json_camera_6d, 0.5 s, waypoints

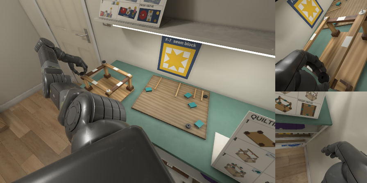R 432 488 103, -24 73 64, 92 -4 39, 96, tips 15 -12 123, 21 106 124, 4 106 125, -13 107 122, -28 104 102. L -374 -125 742, 7 68 73, -93 31 -19, 20, tips 16 -30 124, 24 -65 125, 6 -65 125, -10 -42 56, -22 -42 51. Base. Head 62 46. Camera 618, 0 -70 -72
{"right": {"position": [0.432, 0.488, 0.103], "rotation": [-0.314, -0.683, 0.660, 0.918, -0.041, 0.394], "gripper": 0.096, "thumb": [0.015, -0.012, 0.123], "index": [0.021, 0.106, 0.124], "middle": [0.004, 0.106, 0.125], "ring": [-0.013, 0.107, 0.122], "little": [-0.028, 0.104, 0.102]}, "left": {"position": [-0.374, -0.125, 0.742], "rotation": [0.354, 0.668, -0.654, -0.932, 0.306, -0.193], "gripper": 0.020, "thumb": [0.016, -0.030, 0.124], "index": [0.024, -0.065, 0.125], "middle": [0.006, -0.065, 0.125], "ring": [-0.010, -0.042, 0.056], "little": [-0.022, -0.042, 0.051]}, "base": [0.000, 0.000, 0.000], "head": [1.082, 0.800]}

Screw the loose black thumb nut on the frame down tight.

{"right": {"position": [0.432, 0.488, 0.103], "rotation": [-0.314, -0.683, 0.660, 0.918, -0.041, 0.395], "gripper": 0.096, "thumb": [0.015, -0.012, 0.123], "index": [0.021, 0.106, 0.124], "middle": [0.004, 0.106, 0.125], "ring": [-0.013, 0.107, 0.122], "little": [-0.028, 0.104, 0.102]}, "left": {"position": [-0.373, -0.125, 0.742], "rotation": [0.769, 0.453, -0.451, -0.637, 0.602, -0.482], "gripper": 0.028, "thumb": [0.016, -0.025, 0.125], "index": [0.024, -0.069, 0.125], "middle": [0.006, -0.069, 0.126], "ring": [-0.010, -0.041, 0.057], "little": [-0.022, -0.041, 0.052]}, "base": [0.000, 0.000, 0.000], "head": [1.082, 0.800]}
